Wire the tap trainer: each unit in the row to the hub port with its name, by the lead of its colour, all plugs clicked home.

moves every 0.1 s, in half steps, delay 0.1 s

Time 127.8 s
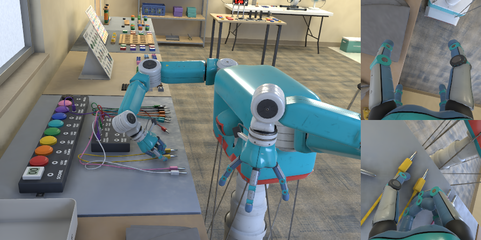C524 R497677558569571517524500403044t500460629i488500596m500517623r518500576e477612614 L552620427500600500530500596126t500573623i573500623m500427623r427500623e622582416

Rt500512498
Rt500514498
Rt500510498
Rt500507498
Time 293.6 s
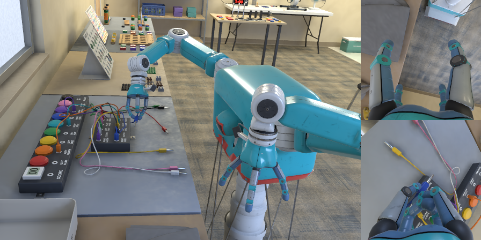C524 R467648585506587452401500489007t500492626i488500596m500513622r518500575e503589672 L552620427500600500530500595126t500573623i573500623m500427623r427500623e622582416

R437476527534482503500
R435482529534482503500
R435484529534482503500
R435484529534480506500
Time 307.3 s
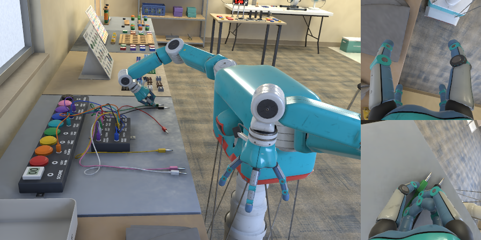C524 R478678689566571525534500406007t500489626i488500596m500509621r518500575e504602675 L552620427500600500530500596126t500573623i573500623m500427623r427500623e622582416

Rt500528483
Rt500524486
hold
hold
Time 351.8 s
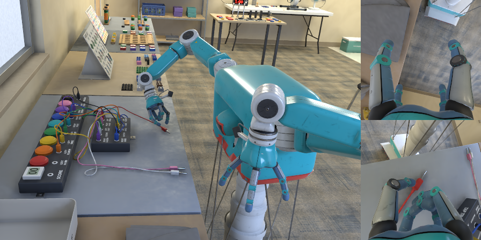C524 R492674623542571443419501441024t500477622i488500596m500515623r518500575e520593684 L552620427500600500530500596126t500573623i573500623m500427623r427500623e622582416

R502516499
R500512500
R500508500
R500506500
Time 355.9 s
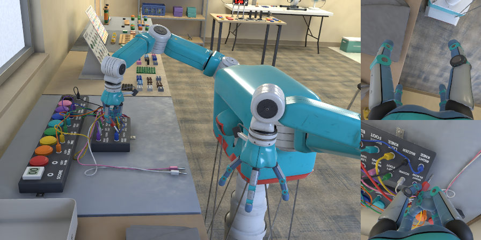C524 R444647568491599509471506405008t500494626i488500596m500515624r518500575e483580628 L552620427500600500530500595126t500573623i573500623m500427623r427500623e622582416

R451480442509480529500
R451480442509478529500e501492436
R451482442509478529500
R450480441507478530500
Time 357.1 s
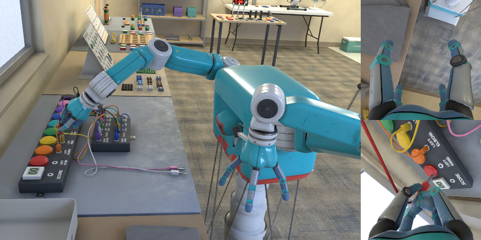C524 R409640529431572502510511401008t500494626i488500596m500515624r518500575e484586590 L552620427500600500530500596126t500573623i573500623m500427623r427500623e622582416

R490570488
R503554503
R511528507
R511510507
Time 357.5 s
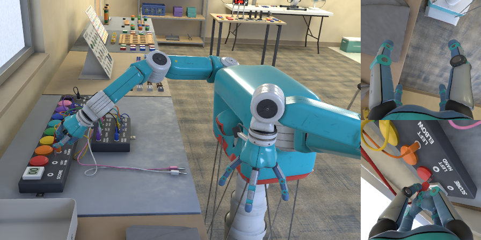C524 R407652526429570500512512401008t500494626i488500596m500515624r518500575e485596584 L552620427500600500530500595126t500573623i573500623m500427623r427500623e622582416

R507504505
hold
R503498500
hold
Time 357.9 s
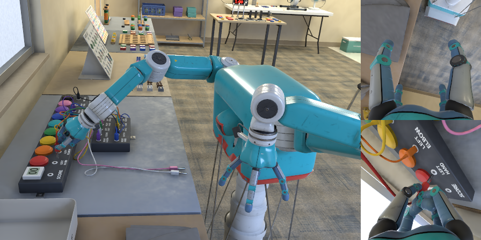C524 R408654527429570500512512401008t500494626i488500596m500515624r518500575e484596585 L552620427500600500530500596126t500573623i573500623m500427623r427500623e622582416

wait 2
R496504501497500500500
R490512503494500500500
R490516501
R492512496
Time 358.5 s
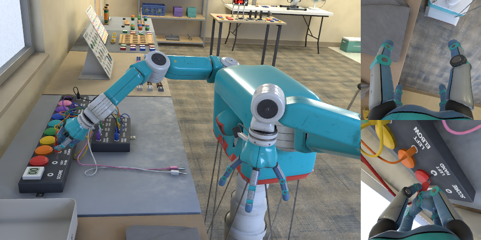C524 R407655527429570498512510401008t500494626i488500596m500515624r518500575e484597586 L552620427500600500530500596126t500573623i573500623m500427623r427500623e622582416

R495506494
R496506495
R499510498
R501510502
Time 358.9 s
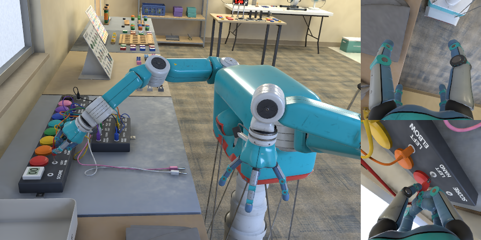C524 R405658526429570498512509401008t500494626i488500596m500515624r518500575e484601583 L552620427500600500530500596126t500573623i573500623m500427623r427500623e622582416

R504508502
R503504500
hold
hold
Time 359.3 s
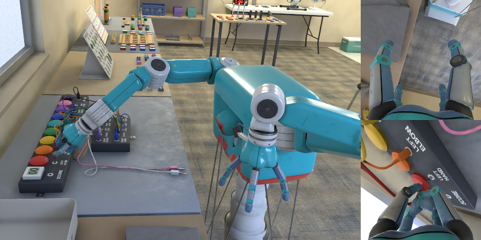C524 R405660526429570498512509401008t500494626i488500596m500515624r518500575e484602583 L552620427500600500530500596126t500573623i573500623m500427623r427500623e622582416

hold
R504504505
R505508506
R500512503
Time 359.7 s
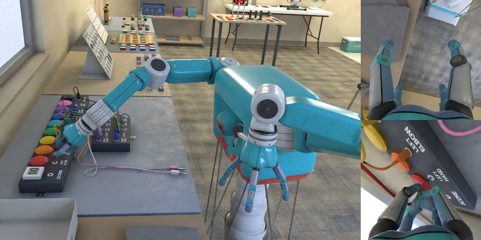C524 R406660526429570498512509401007t500494626i488500596m500515624r518500575e484602584 L552620427500600500530500596126t500573623i573500623m500427623r427500623e622582416

R496516498
R496520498
R497516500
R505516503
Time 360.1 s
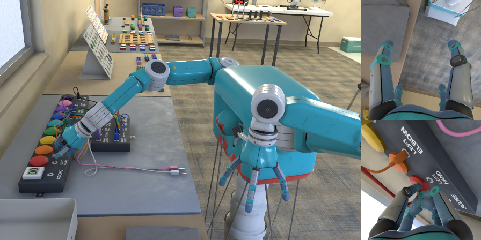C524 R405662526428570498512509401007t500494626i488500596m500515623r518500575e484604583 L552620427500600500530500596126t500573623i573500623m500427623r427500623e622582416

R511520507
R508522506e498502504
R505528506e502508496
R503530503
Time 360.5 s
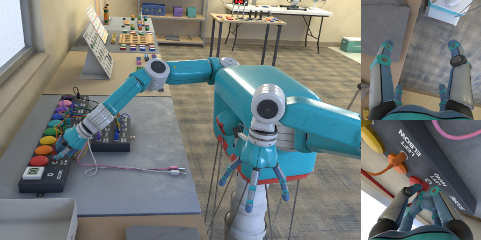C524 R405664526428569497512509401007t500494625i488500596m500515624r518500575e484604584 L552620427500600500530500596126t500573623i573500623m500427623r427500623e622582416

R498532501
R501530502
R504530505
hold
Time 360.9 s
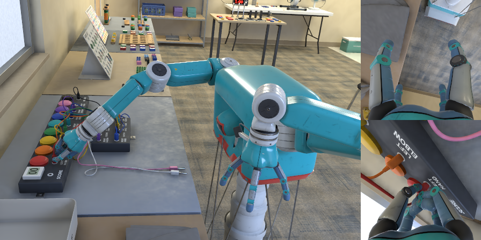C524 R405666526427569497512508401007t500494625i488500596m500515623r518500575e485606582 L553620427500600500530500596126t500573623i573500623m500427623r427500623e622582416

R504528505
R503516503
R503504503
R503504503
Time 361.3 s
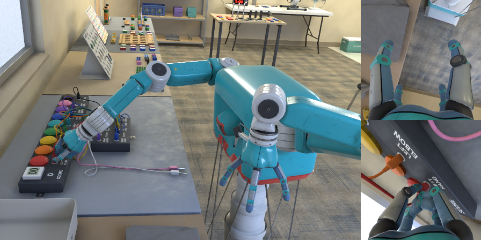C524 R405665526428569497512509401007t500494625i488500596m500515623r518500575e485605582 L552620427500600500530500595126t500573623i573500623m500427623r427500623e622582416

R503504503
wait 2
Rt500482506m500500499
Rt500480504
Rt500484502
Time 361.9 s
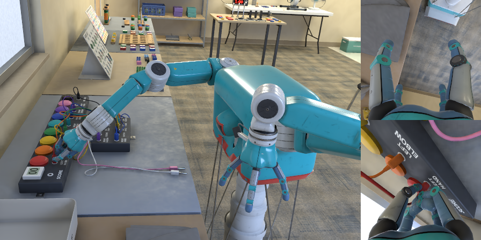C524 R405665526428570497512509401009t500492626i488500596m500515623r518500575e485605582 L552620427500600500530500596126t500573623i573500623m500427623r427500623e622582416

Rt500483500m500499499
Rt500484499m500497499
Rt500490499m500495499
Rt500498498m500494499
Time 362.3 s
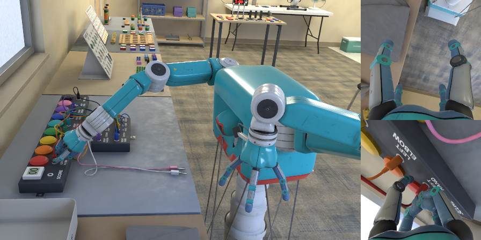C524 R405666526429570498512509401035t500468629i488500596m500517623r518500575e485605582 L552620427500600500530500596126t500573623i573500623m500427623r427500623e622582416

Rt500503498m500492499
Rt500504498m500491498
Rt500502500m500490497
Rt500498501m500491496
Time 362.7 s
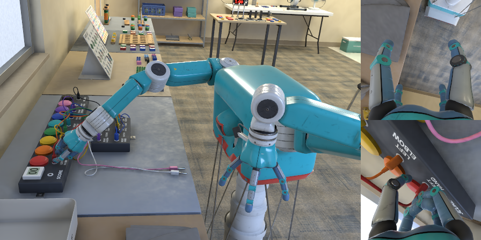C524 R405666526429570498512509401034t500468627i488500596m500515624r518500575e485605582 L552620427500600500530500595126t500573623i573500623m500427623r427500623e622582416

Rm500491495
R504494505m500494496
R527472501m500496496
R552444493502500499500m500496496
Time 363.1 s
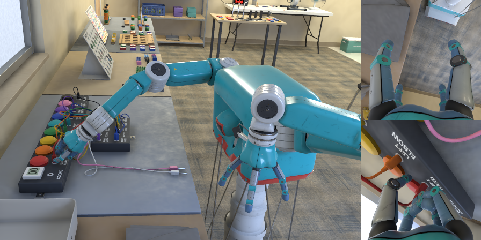C524 R406666526429570498512509401035t500466628i488500596m500515624r518500575e485605582 L552620427500600500530500596126t500573623i573500623m500427623r427500623e622582416

R563422488500500494500t500501500m500499498
R562416489500500487500t500505498m500503502
R554424496501502476500t500507497m500504503e507440515
R548442501501504467500t500506497e508458506
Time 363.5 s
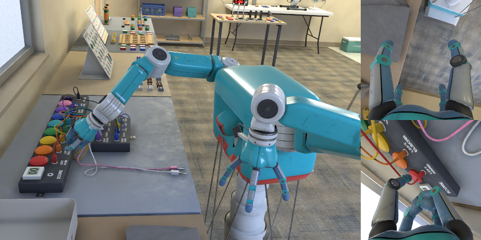C524 R417652525432573498512509401031t500467627i488500596m500512621r518500575e484591588 L552620427500600500530500596126t500573623i573500623m500427623r427500623e622582416

R551464501500504463500t500505497
R555484503500504463500t500504498
R556500505500504463500t500503498
R556508505500504463500
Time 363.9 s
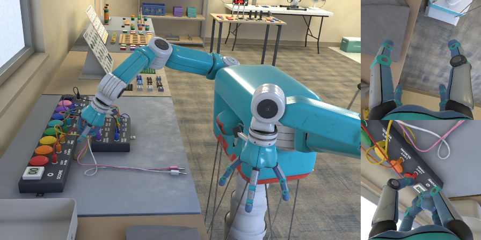C524 R429644525452588501511507401026t500475624i488500596m500514623r518500575e485585589 L552620427500600500530500595126t500573623i573500623m500427623r427500623e622582416

R556512505500504463500
R556514505500504463500
R555514506500504463500
R556514505500506463500
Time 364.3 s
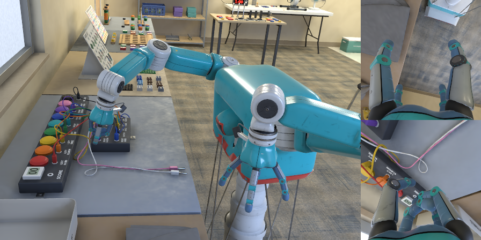C524 R441647527478597503510505401024t500477622i488500596m500514623r518500575e484587590 L552620427500600500530500595126t500573623i573500623m500427623r427500623e622582416

R556516505499506464500e495516504
R555516506499504464500e495518507
R556514507497504463500e492520506
R555516506499506462500
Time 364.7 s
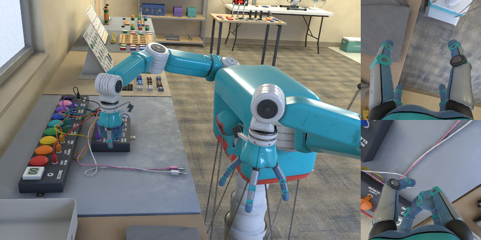C524 R454651528505600503507503400024t500477622i488500596m500514623r518500575e483591591 L552620427500600500530500596126t500573623i573500623m500427623r427500623e622582416

R555516506499506464500
R555518506499506464500
R555514506499506464500
R555516506499504464500
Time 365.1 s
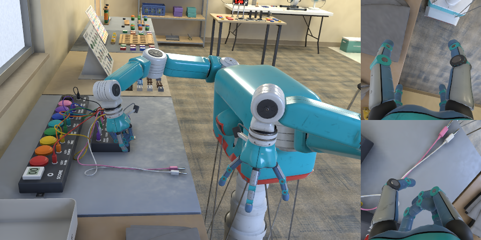C524 R466655529531595502503501400024t500477622i488500596m500514623r518500575e481597593 L552620427500600500530500596126t500573623i573500623m500427623r427500623e622582416

R555518506497504463500
R558520506497506463500
R560524506499506464500e496538517
R565528505498506467500
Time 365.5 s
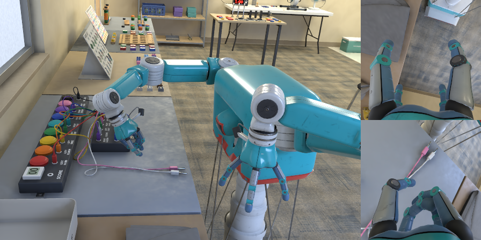C524 R478659531556583500499500400024t500477622i488500596m500514623r518500575e480605596 L552620427500600500530500595126t500573623i573500623m500427623r427500623e622582416

R562538505498504476500
R552544503498502486500
R533530501
R516512500
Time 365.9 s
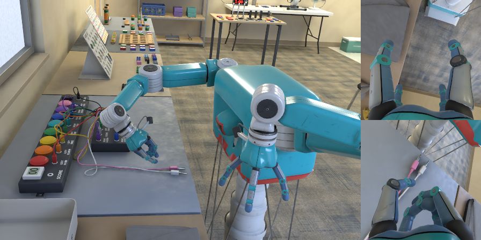C524 R491667532570571497496500400024t500477622i488500596m500514623r518500575e479614600 L552620427500600500530500596126t500573623i573500623m500427623r427500623e622582416

R506502500500500500500
hold
hold
hold
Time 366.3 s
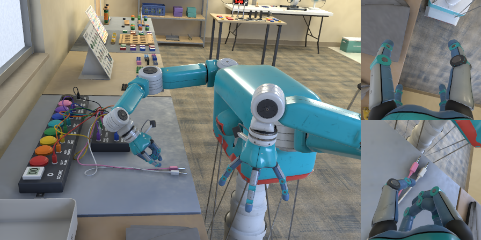C524 R493669532571571497496500400024t500477622i488500596m500514623r518500575e479615601 L552620427500600500530500596126t500573623i573500623m500427623r427500623e622582416

R524506498
R547516494
R559520495e500508506
R554520496e500508503
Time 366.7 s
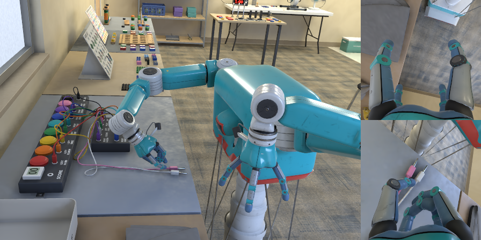C524 R500671531571571497496500400024t500477622i488500596m500514623r518500575e479616601 L552620427500600500530500595126t500573623i573500623m500427623r427500623e622582416

R534520497e501508502
R512520498
R500512494
R501506489
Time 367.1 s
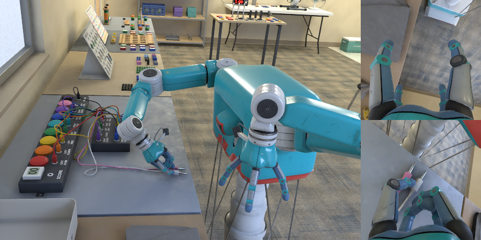C524 R506676531571571497496500400024t500477622i488500596m500514623r518500575e479618602 L552620427500600500530500595126t500573623i573500623m500427623r427500623e622582416

R501502483
R500500482t500501499
R500504487t500505496
R499508496t500503498
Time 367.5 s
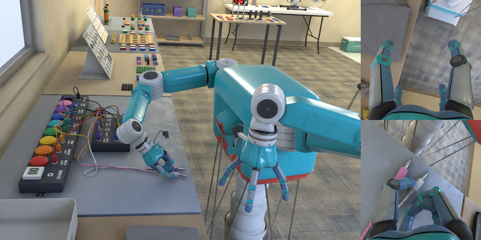C524 R506677528571571497496500400024t500477622i488500596m500514623r518500575e480619598 L552620427500600500530500595126t500573623i573500623m500427623r427500623e622582416

Rt500499501
hold
Rt500497502
hold
Rt500507501m500491499
Rt500514501m500484492
